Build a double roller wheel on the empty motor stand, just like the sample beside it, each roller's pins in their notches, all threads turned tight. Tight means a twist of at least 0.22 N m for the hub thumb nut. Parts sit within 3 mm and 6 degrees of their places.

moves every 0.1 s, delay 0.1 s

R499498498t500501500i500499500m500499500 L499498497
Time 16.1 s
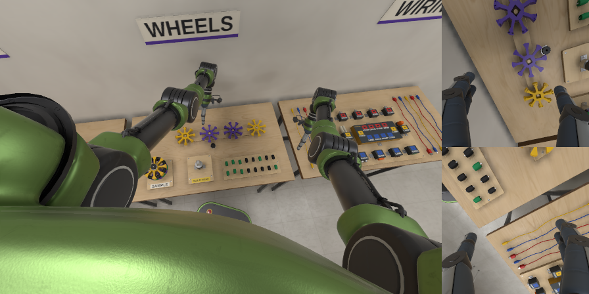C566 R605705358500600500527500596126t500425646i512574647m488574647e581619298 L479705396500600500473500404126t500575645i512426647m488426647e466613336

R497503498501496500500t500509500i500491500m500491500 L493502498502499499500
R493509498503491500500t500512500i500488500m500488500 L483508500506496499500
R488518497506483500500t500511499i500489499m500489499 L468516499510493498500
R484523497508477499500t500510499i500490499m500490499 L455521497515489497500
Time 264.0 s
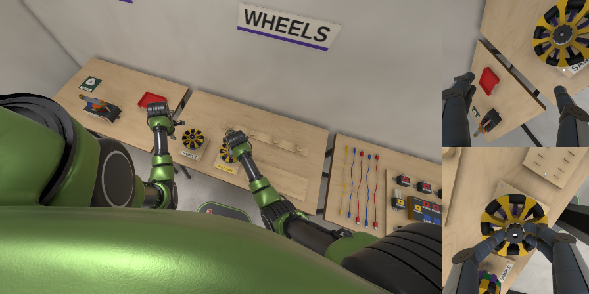C566 R514724346502600494518494402032t500474645i512523646m488524646e547650253 L433703373492583556512556418126t500575645i512426647m488426647e448653271

Rt500505500i500496500m500496500
R500499499500501500500t500505500i500496500
R500499499500502500500t500505500
R501500499500503500500t500499500i500496500m500496500
R501500499500508500500i500496501m500496501
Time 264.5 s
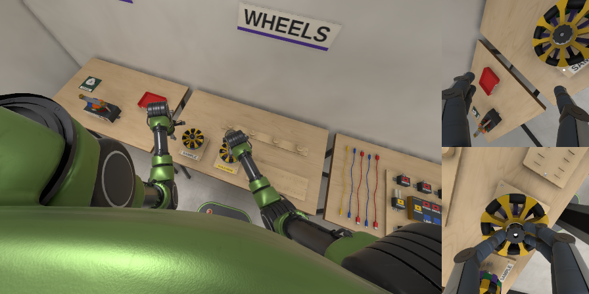C566 R513724346501600494517493402027t500477646i512521646m488521646e547650253 L433703373492583555512556418126t500575645i512426647m488426647e448653270

R501499499500518500500i500496500m500501500
R501499499500533501500t500504499i500499499m500499499
R501500499500548501500t500509498i500497498m500496498
R501500499500559500500t500511497i500495498m500493498
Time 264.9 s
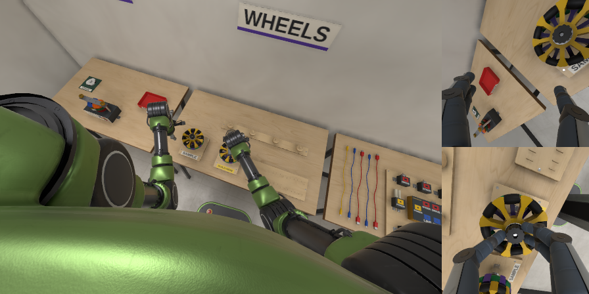C566 R513724346500600493498493400026t500476645i512518647m488520647e546650254 L433703373492583556512556418126t500575645i512426647m488426647e448653271

R501499499500567500500t500508498i500497499m500495499
R501499498500571499500t500508498i500496499m500495499
R501499498500572499500t500509497i500495498m500494498
R501499498500572499500t500510497i500494498m500492498
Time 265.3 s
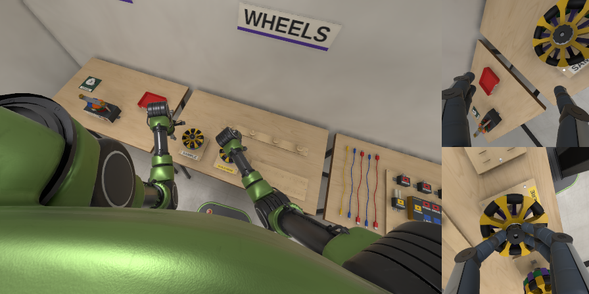C566 R514724345494600495429492430023t500478645i512518646m488519646e542648260 L433703373492583555512556418126t500575645i512426647m488426647e448653270

R501499498500572500500
R501499498500572500500
R501499498500572500500
R501499498499572500500
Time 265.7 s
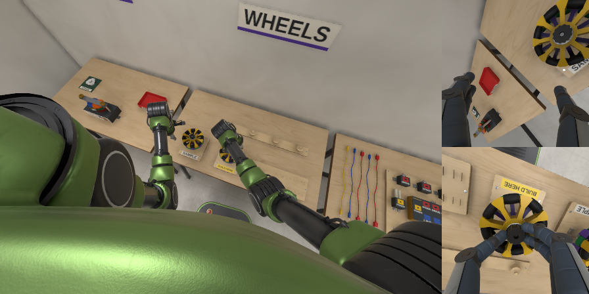C566 R514724345492600501401492509023t500479645i512518646m488519646e537642271 L433703372492583555512556418126t500575645i512426647m488426647e448653270

R500499499499572500500
R500499499499572500500
R500499499500573500500
R501499499500573501500
